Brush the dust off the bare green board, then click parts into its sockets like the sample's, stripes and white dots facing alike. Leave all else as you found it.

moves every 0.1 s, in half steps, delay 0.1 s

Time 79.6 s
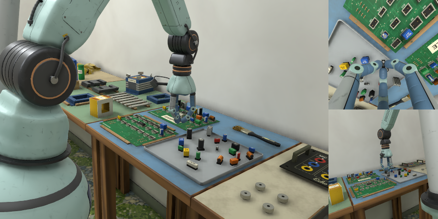C518 R511583484500600500569500573007t500489646i510506646m490506646e476456439

R414500556500538502500
R412500556502538502500
R411500559502536500500
R412500556500536500500
R416502556500536502500
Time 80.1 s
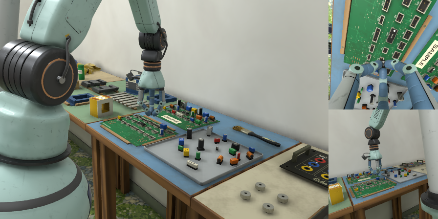C518 R487583499501600500589499545007t500489646i510506646m490506646e467456446

R418510553502536502500
R427518546502532502500
R442532537502524502500
R460544527502518502500
R480544514
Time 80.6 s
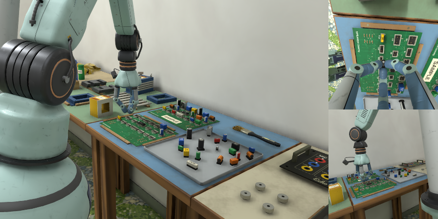C518 R468588512500600501598500519007t500489646i510506646m490506646e461461456

R492534503500502500500
R500518500
hold
R500500500
hold
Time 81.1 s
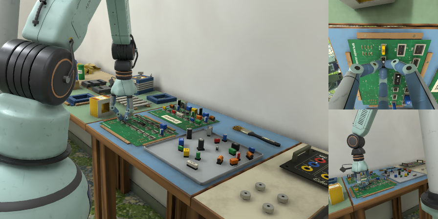C518 R466595513500600501599500516007t500489646i510506646m490506646e461464459

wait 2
R502502500498500500500
R502506498i497498499m503497498
R500508500498502500500
R500506500
R500504500
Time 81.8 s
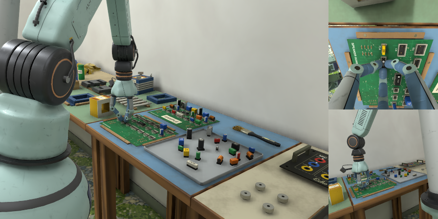C518 R466596513500600500599500515007t500489646i510506646m490505646e462465460

hold
R500502500
hold
hold
Rt500506497i493496496m507497496
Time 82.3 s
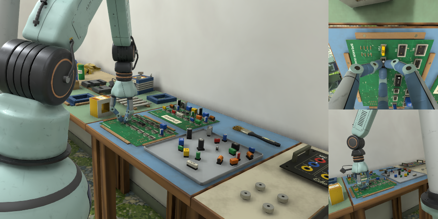C518 R466596513500600500599500515007t500489646i510506646m490505646e462465460

R500502498t500509496i490494494m511495494
Rt500503498i497498498m503498498
Rt500498501i501501501m498501501
Rt500496501i503502501m496502501
Rt500496500i504502500m496502500
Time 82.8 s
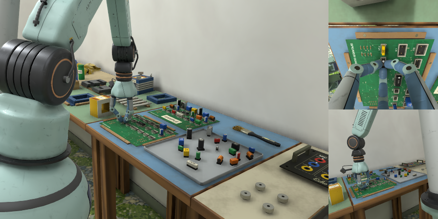C518 R466596512500600500599500515008t500488647i510506646m490505646e462465460

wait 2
Rt500499500i501501501m499501501
Rt500499500
hold
R502498500
R502492500
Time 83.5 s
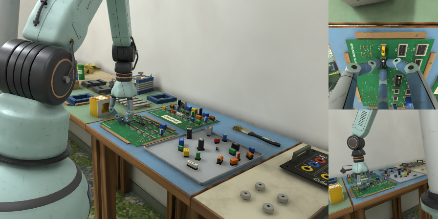C518 R466596512500600500599500515016t500484646i514508647m486508646e462465460

R500488500
R498486500
R500486500500496500500t500505500i495497500m504498500
R498490500500484500500
R496494501500470500500t500505500i495497500m505498500
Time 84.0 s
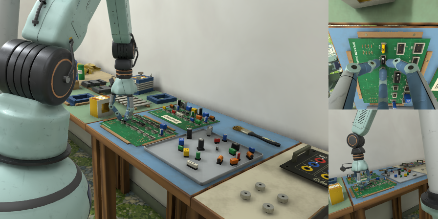C518 R467593512500600500598500518012t500486646i512507647m487507647e461463458

R494498503500452502500t500505500i495497500m505497500
R494500503502440502500t500505500i495497500m505497500
R496500501502448500500t500505500i495497500m505497500
R496500501500462500500t500502500i498499499m502499499
R498506500500478500500t500504498i493496496m506496497
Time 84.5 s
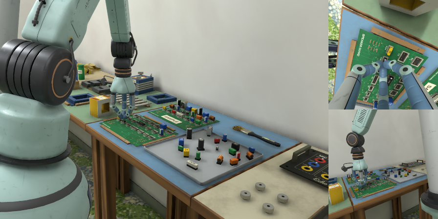C518 R465592513500600501582500558000t500492647i507504648m493504648e461463458

R500510500t500505497m507496496
R500512500t500505498
R500512500
R500514500
R500522500
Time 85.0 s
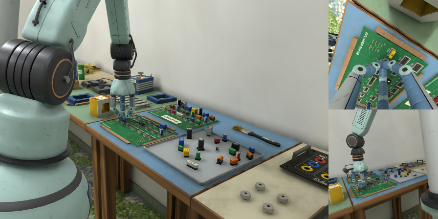C518 R465594513500600501578500563000t500492647i506503647m493503647e461464459

R500528498
R498534498
R498536498t500505497m506498498
R497538496t500504497
R497538496i495499498
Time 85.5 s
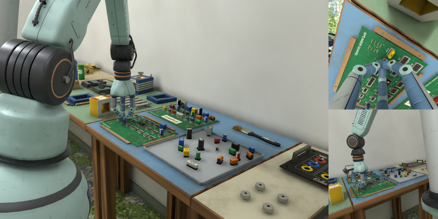C518 R465595513500600502578499563000t500491647i505502645m494502645e461464460

Ri495499499m505499499
hold
Ri496499500m504500500
Rt500505498
R497528494t500504498i498500500m502500500
R497514494t500500499i503503501m498503501
R499492494496502503500t500495499i508505502m493505502
R505460493498506500500t500493500i509505502m491505502
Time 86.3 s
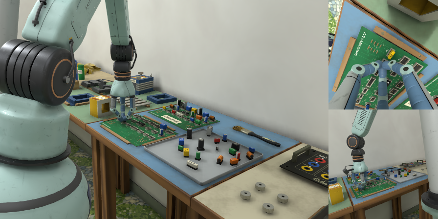C518 R465595513500600501578500563000t500490647i507503645m493503645e461464459

R519442491500518500500t500493500i508505501m492505501
R537450481500536500500
R552470472498550500500i502502500m498502500
R561486469498558500500
R565496466500562500500t500501500i499500500m501500500
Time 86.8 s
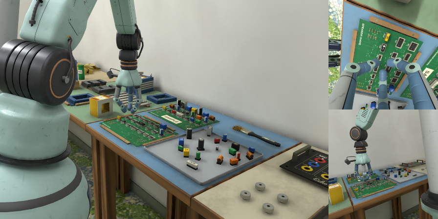C518 R474584508499600501593500536019t500483646i516509646m485508646e464458450

R567500466500564500500
R567500466498564500500
R569500465498566500500
R569500465500564498500i499499500m501500500
R569502463500564498500
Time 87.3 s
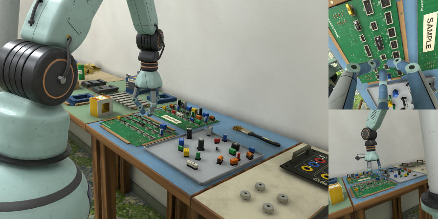C518 R493584499499600501597501476017t500484646i515509646m485508646e471457445

R567502464500564498500
R567500466498564498500
R567500466498564500500
R567500466500564500500
R569500465500564498500
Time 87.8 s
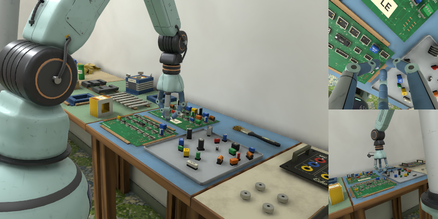C518 R511584489499600501566501425016t500484646i514508646m486508646e479459441

R567502464498564498500
R567502466498564498500
R567500466500564500500
R565500466500562500500
R565502466500562498500
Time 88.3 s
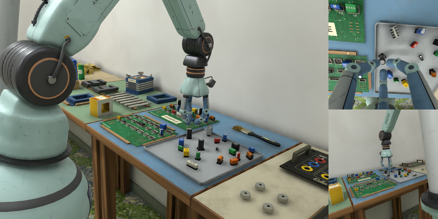C518 R530584480499600501510501400016t500484646i514508646m486508646e487462437

R561508469500560498500
R556514472498554498500
R544520476498542500500
R528524485500524500500
R513522494500512498500
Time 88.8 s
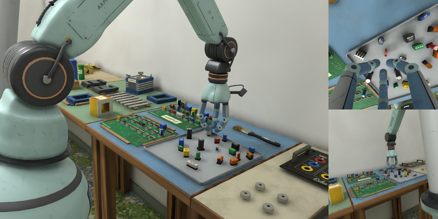C518 R545588473499600500462500407016t500484646i514508646m486508646e494467436

hold
hold
hold
hold
R500512500
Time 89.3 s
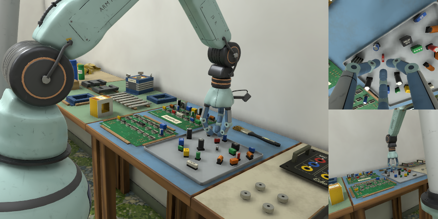C518 R546590472500600500460500409016t500484646i514508646m486508646e495468436

R498522500502500500500
R498526500
R500524500
R500516500
hold
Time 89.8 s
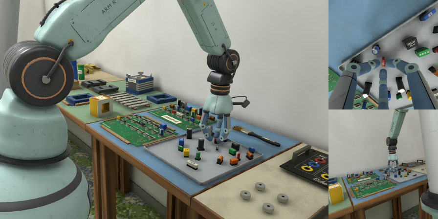C518 R546596472500600501460501409016t500484646i514508646m486508646e497471438

hold
Rt500504500i496498500m503498500
hold
Rt500504500i496498500m504498500
Rt500504500i496498500m504498500
Rt500504500i496498500m504498500
